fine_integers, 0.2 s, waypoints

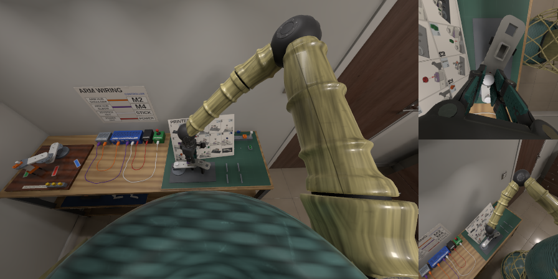R 533 136 162, -1 0 -100, -98 19 1, 20. Head 4 52. Camera 124 4 884, 61 4 -79, 7 -100 0
53302,13594,16170,19950,-24229,-104,2020,666,9157

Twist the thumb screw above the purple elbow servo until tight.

53322,13621,16001,8492,-30179,-64,1664,691,9154
